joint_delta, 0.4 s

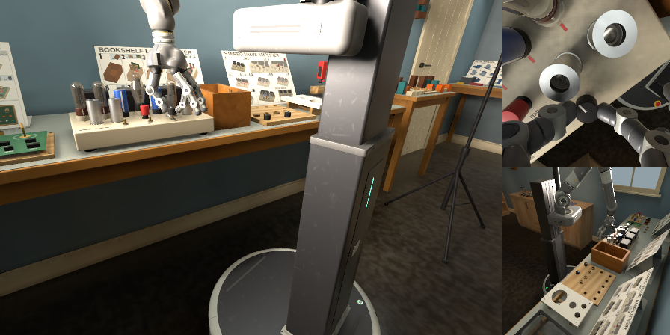R joints -31 35 -9 129 12 22 151, 423 148 922, -3 -1 -100, -86 -50 3, 20, tips 0 -22 175, 30 94 177, 0 21 178, -30 95 176. Torso joints 884. Base. Camera -289 625 1086, 57 -71 -41, -77 -64 4

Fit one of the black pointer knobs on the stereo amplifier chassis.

R503507504499504492499485t500526488m500459477r500501500 B500500500
